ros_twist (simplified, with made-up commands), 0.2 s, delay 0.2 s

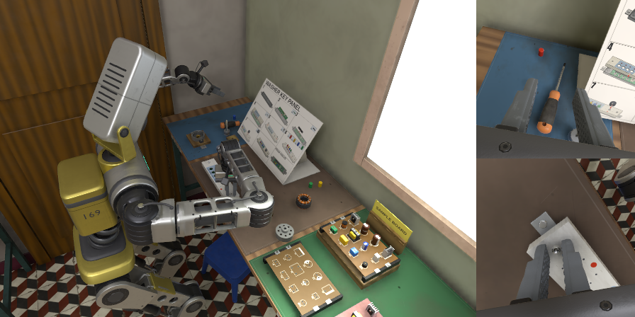R 393 -8 41, 0 -1 -100, -91 42 0, 15. L 559 458 200, 81 1 -59, 1 -100 -1, 40. Base. Camera 27 -795 932, 34 69 -64, 90 -45 0

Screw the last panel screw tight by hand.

right_twist: {linear: {x: 0.000, y: 0.000, z: 0.000}, angular: {x: -0.01, y: -0.01, z: -1.07}}
right_gripper: {position: 0.000}
left_twist: {linear: {x: 0.000, y: 0.000, z: 0.000}, angular: {x: 0.00, y: 0.00, z: 0.00}}
left_gripper: {position: 0.040}
cmd_vel: {linear: {x: 0.000, y: 0.000}, angular: {z: 0.00}}
